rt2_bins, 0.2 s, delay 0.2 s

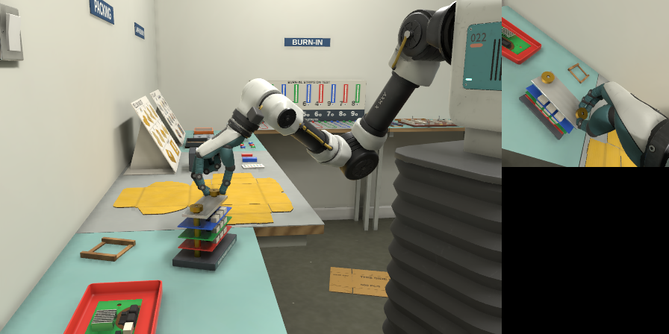R 429 -366 930, 0 1 -100, 92 -40 0, 18, tips 16 30 124, 24 64 126, 6 63 125, -10 42 56, -22 41 51. Base. Camera 757 500 1190, -42 -88 -22, -90 43 0

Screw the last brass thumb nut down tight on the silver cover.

0 128 128 128 129 127 50 246 128 129 128 128 128 128 128 128 128 128 128 128 128 128 128 128 128 128
